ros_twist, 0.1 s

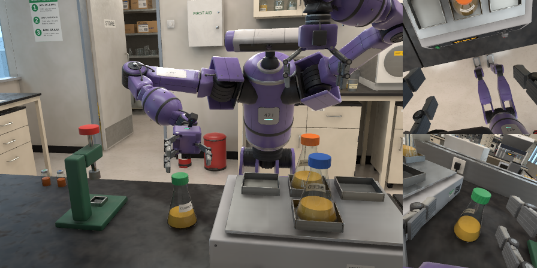R 613 -229 1046, 95 25 -17, 27 -96 8, 104. L 548 116 1249, 0 0 -100, 0 -100 0, 128. Camera 1524 -11 1390, -94 -19 -27, -18 98 -3

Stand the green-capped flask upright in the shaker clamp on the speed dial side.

right_twist: {linear: {x: -0.015, y: -0.065, z: -0.019}, angular: {x: -0.01, y: -0.01, z: -0.26}}
right_gripper: {position: 0.104}
left_twist: {linear: {x: 0.000, y: 0.001, z: 0.000}, angular: {x: 0.00, y: 0.00, z: 0.00}}
left_gripper: {position: 0.128}
